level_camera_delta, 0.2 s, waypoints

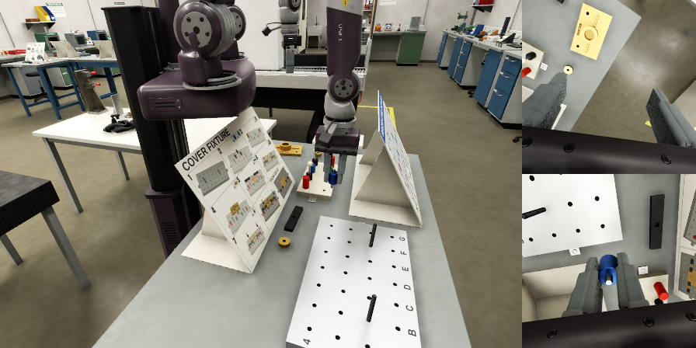R 166 357 604, 0 100 1, -94 -1 33, 21. L 101 187 1171, -1 100 0, -1 0 100, 94. Base. Camera 521, -2 49 87, 100 4 0

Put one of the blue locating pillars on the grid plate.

R517501446499500500480 L500500500
